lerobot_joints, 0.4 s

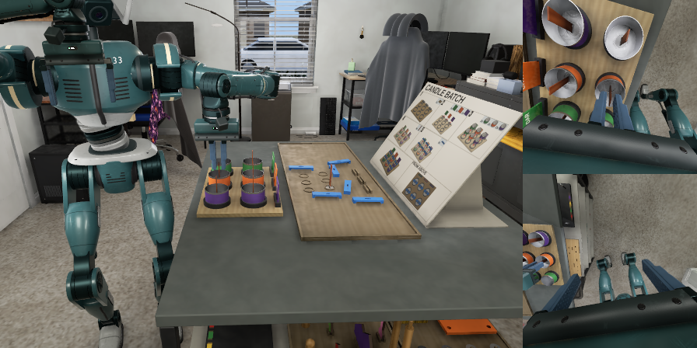R joints 120 13 -91 85 -61 98 -106, 416 1 275, 0 0 -100, 0 -100 0, 110. L joints 76 65 -72 113 -93 97 31, 413 299 80, 0 0 -100, -27 -96 0, 13. Torso joints 365. Base. Camera 1312 128 430, -88 28 -38, 31 95 0
{"right_j1.pos": 120.0, "right_j2.pos": 12.8, "right_j3.pos": -91.3, "right_j4.pos": 84.7, "right_j5.pos": -61.2, "right_j6.pos": 97.7, "right_j7.pos": -106.4, "right_grip.pos": 100, "left_j1.pos": 76.1, "left_j2.pos": 65.2, "left_j3.pos": -71.7, "left_j4.pos": 113.3, "left_j5.pos": -93.4, "left_j6.pos": 97.4, "left_j7.pos": 30.9, "left_grip.pos": 12, "t1.pos": 364.9, "forward.pos": 0.0, "left.pos": 0.0, "turn_left.pos": 0.0}

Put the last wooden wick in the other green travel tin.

{"right_j1.pos": 120.0, "right_j2.pos": 12.7, "right_j3.pos": -91.4, "right_j4.pos": 84.6, "right_j5.pos": -61.2, "right_j6.pos": 97.7, "right_j7.pos": -106.4, "right_grip.pos": 100, "left_j1.pos": 80.4, "left_j2.pos": 67.3, "left_j3.pos": -68.2, "left_j4.pos": 108.0, "left_j5.pos": -89.8, "left_j6.pos": 103.3, "left_j7.pos": 24.0, "left_grip.pos": 15, "t1.pos": 364.9, "forward.pos": 0.1, "left.pos": 0.0, "turn_left.pos": 0.0}
